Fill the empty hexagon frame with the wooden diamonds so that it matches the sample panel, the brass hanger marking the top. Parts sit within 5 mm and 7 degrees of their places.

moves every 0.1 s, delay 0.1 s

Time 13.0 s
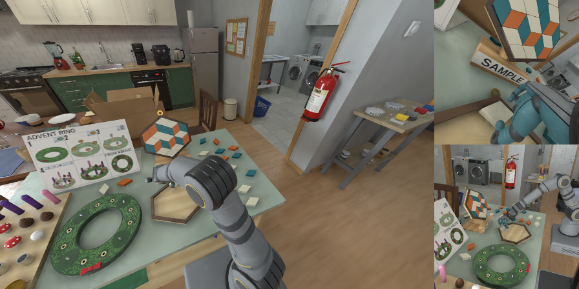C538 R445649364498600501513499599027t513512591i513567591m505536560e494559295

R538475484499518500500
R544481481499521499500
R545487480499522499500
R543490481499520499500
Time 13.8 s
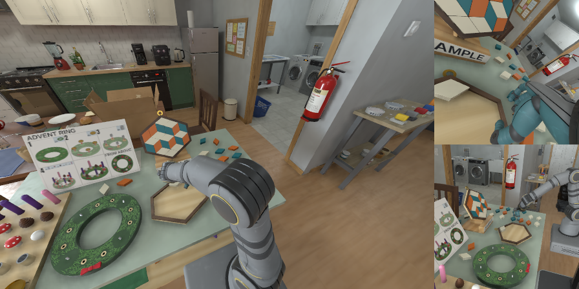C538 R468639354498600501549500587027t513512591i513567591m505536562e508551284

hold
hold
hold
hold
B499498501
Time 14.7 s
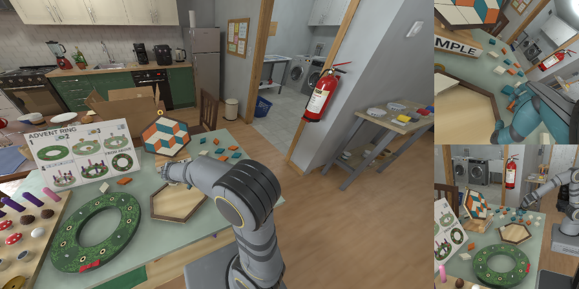C538 R473638352500600500555500584027t513512591i513567591m505536562e509550282

B484462523
R501499500 B481455528
B480449532
B478443535
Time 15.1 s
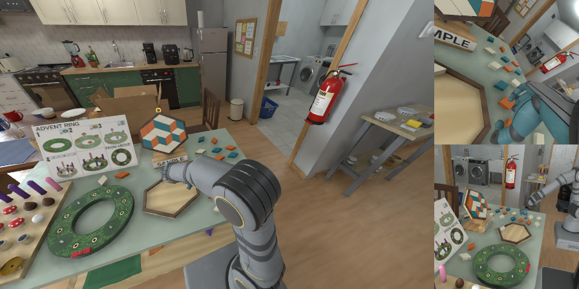C538 R473638352500600500555500584027t513512591i513567591m505536562e507550283

B476438538
B474434540
B473431542
B472429544
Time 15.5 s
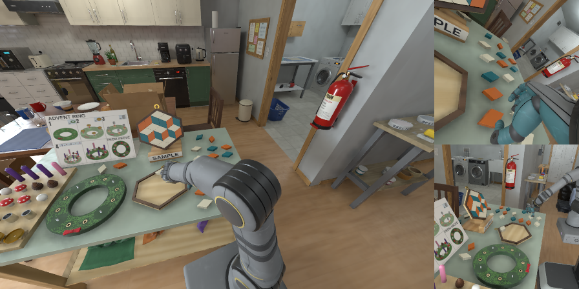C538 R472638352499600500555500584027t513512591i513567591m505536562e506550283

B472427545
B472427545
B472428544
B472430543
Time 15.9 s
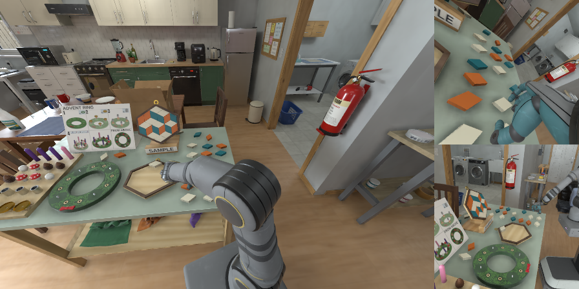C538 R472638352499600500555500584027t513512591i513567591m505536562e509550283

B473432542
B475436540
B477440537
B478445534
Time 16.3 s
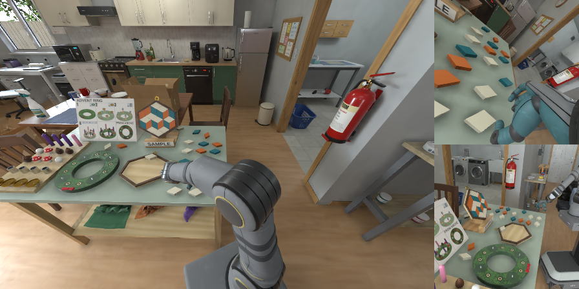C538 R472638352499600500555500584027t513512591i513567591m505536562e506550283

B480451530
B483458526
B486465522
B488472517
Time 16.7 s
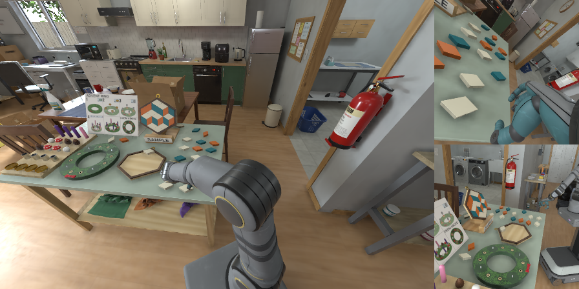C538 R472638352499600500555500584027t513512591i513567591m505536562e507550283

B491480512
B495488507
B499495505
B502495508
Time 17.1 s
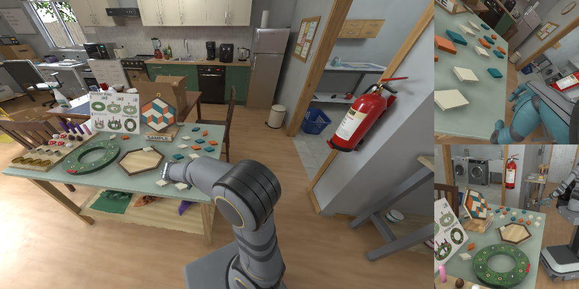C538 R472638352499600500555500584027t513512591i513567591m505536562e509550282

B506489516
B509479526
B513471536
B516464546
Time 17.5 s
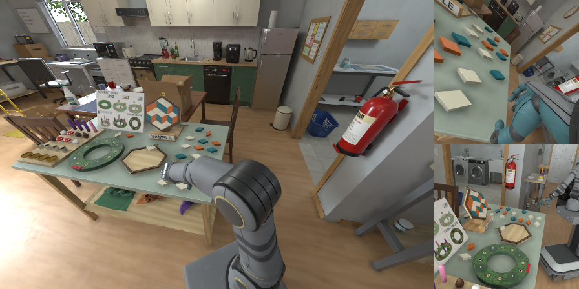C538 R473638352499600500555500584027t513512591i513567591m505536562e509550282

B520459555
B523453563
B526448570
B528443576
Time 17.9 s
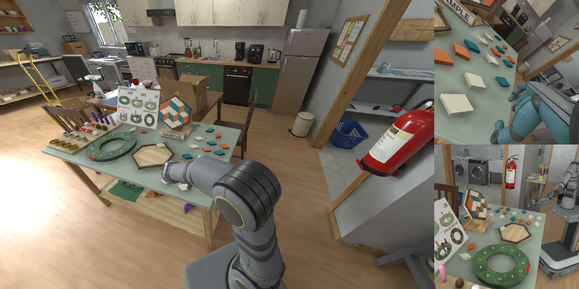C538 R473638352499600500555500584027t513512591i513567591m505536562e508550281

B530440581
B532437584
B533435587
B534434589
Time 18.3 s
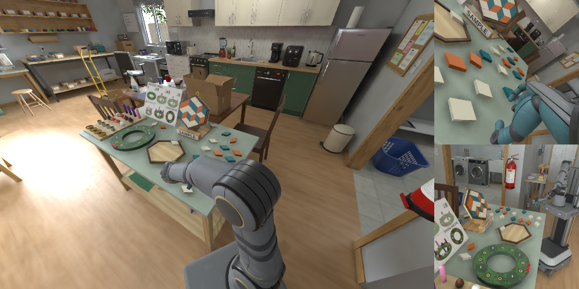C538 R472638352499600500555500584027t513512591i513567591m505536562e509550283

B534434589
B534435588
B532437585
B531439582
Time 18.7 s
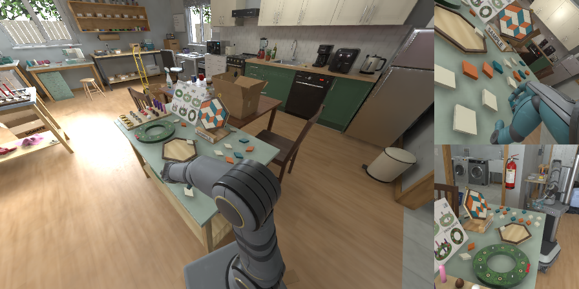C538 R472638352499600500555500584027t513512591i513567591m505536562e507550280

B529442577
B527446571
B523452564
B520458557
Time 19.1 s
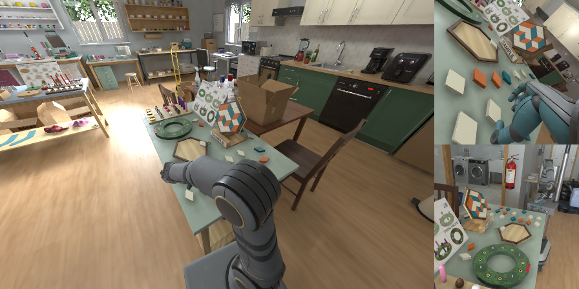C538 R472638351499600500555500584027t513512591i513567591m505536562e508550281

B517464549
B514470539
B510478529
B507485520
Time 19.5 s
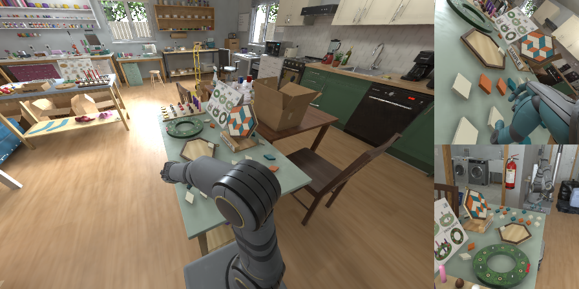C538 R473638351500600500555500584027t513512591i513567591m505536562e510550281

hold
hold
hold
hold
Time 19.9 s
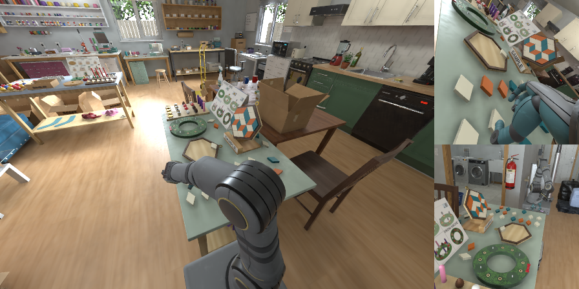C538 R475638351499600500555500584027t513512591i513567591m505536562e513549280

hold
B500499500
B500494500
B499483500
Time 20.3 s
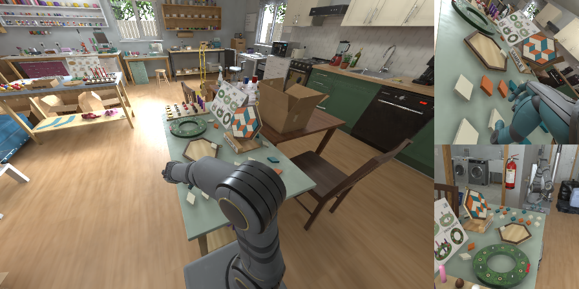C538 R475638351499600500555500584027t513512591i513567591m505536562e514549280

B498469500
B497456500
B496445500
B495437500
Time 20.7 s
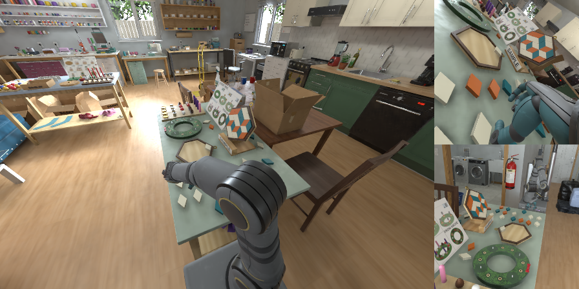C538 R475638351499600500555500584027t513512591i513567591m505536562e512549279

B495432499
B495431499
B496433499
B496438500
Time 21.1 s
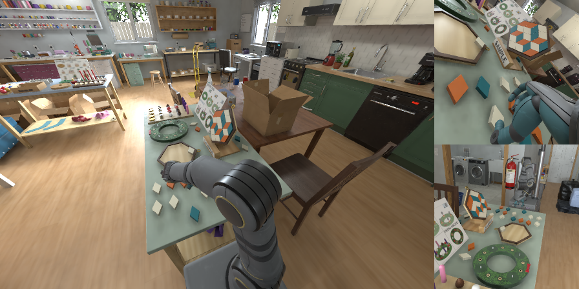C538 R473638352499600500555501584027t513512591i513567591m505536562e509550282

B496446500
B497457500
B498470500
B499483500
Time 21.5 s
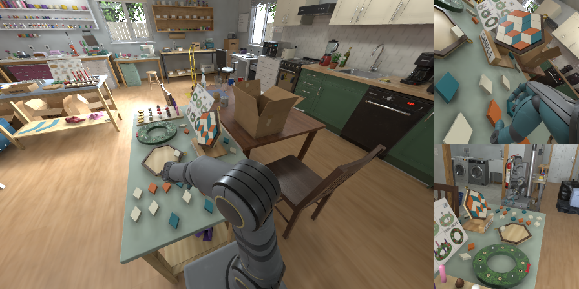C538 R472638351499600500555501584027t513512591i513567591m505536562e507550282

B500491500
B502487500
B505475500
B507460500
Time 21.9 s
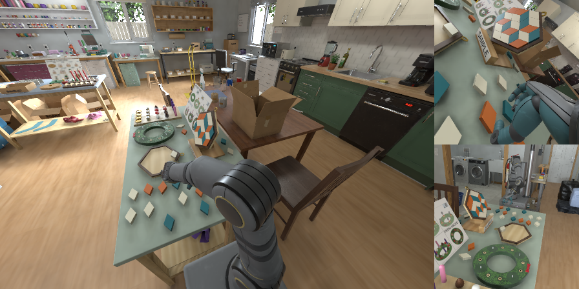C538 R473638352500600500555500584027t513512591i513567591m505536562e509550282

B509448500
B510439500
B511434499
B513430499
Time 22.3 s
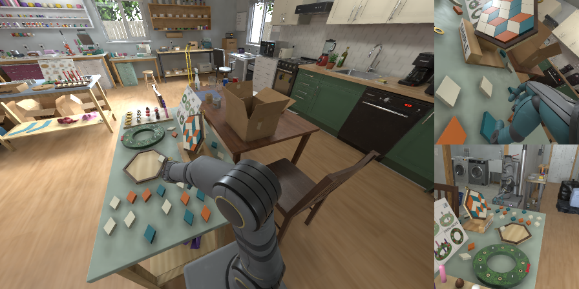C539 R472639351499600499555501584027t513512591i513567591m505536562e506550278

B512432499
B511437500
B508445500
B507454500
